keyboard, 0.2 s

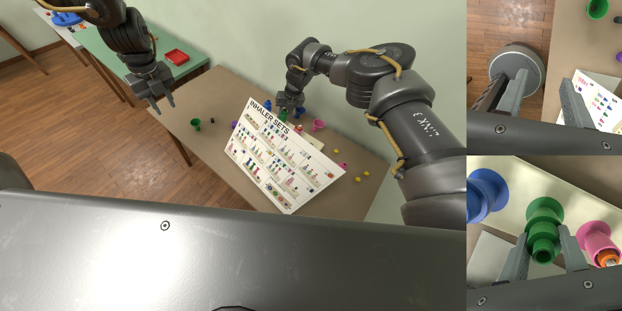R 242 571 529, 0 100 0, 100 0 -9, 34. L -222 369 378, 0 100 0, 77 0 64, 40. Camera 1540, 0 88 47, 100 0 0

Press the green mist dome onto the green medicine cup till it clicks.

R> f5 s1 x11
